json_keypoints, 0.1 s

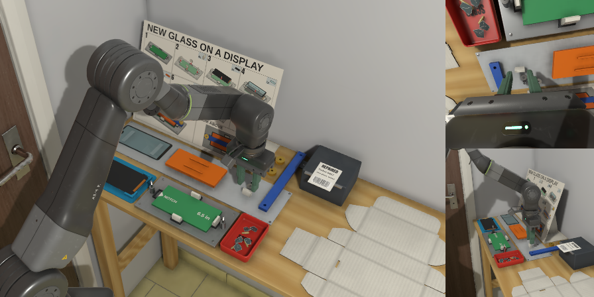R 424 -444 44, 0 0 -100, 59 81 0, 31. Camera -493 -339 1051, 72 -3 -69, -2 -100 2
{"arm": {"points": [424.4, -443.8, 164.0, 409.6, -464.7, 44.1, 439.4, -423.4, 44.0]}}

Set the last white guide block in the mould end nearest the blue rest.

{"arm": {"points": [424.5, -444.3, 149.0, 409.6, -465.2, 29.0, 439.4, -423.9, 29.0]}}
